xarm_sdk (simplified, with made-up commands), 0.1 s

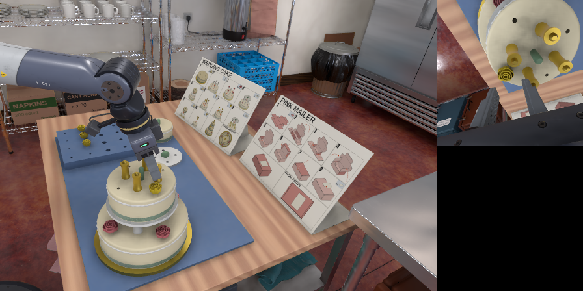R 593 -252 1051, 27 -3 -96, 7 100 -1, 38. Base. Camera 410 -829 1502, 44 72 -53, 88 -47 9
arm.set_servo_cartesian([592.5, -251.6, 1050.5, -179.6, 15.6, 176.0])
arm.set_gripper_position(297)
base.move(0.0, 0.0, 0.0)

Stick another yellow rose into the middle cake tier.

arm.set_servo_cartesian([588.3, -222.0, 1078.5, -179.5, 15.6, 177.0])
base.move(-0.1, 0.0, 0.0)
